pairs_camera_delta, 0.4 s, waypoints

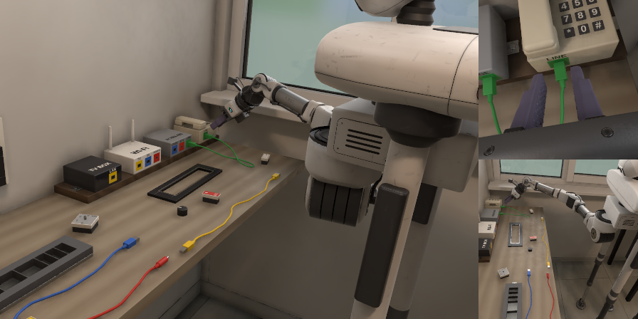R -75 -119 1522, -69 50 53, 45 -28 85, 28. Base. Camera 519, 8 -93 -35

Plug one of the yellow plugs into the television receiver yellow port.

position x=+29 y=-42 z=-28 rotation rx=-0.1 ry=-0.1 rz=+0.0 | base forward=+0 left=+0 turn_left=+0.0
